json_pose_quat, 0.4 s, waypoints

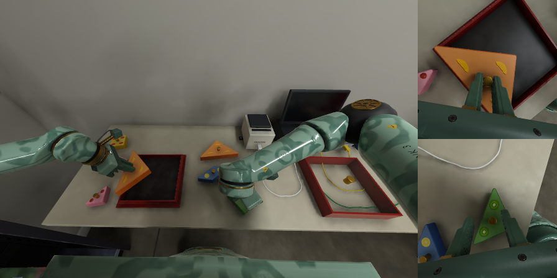R 307 -131 941, 18 -35 -92, -89 -46 0, 44. L 392 307 957, 22 -28 -93, -77 -64 1, 15. Base. Head 1 49. Camera 126 1 1427, 66 1 -75, 2 -100 0
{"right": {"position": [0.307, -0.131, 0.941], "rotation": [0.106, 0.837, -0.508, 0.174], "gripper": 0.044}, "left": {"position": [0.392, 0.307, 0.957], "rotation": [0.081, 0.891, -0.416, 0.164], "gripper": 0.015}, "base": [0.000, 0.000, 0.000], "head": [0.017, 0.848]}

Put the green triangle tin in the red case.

{"right": {"position": [0.299, -0.128, 0.904], "rotation": [0.101, 0.837, -0.509, 0.173]}, "left": {"position": [0.392, 0.308, 0.929], "rotation": [0.082, 0.890, -0.415, 0.168], "gripper": 0.000}, "head": [0.014, 0.846]}
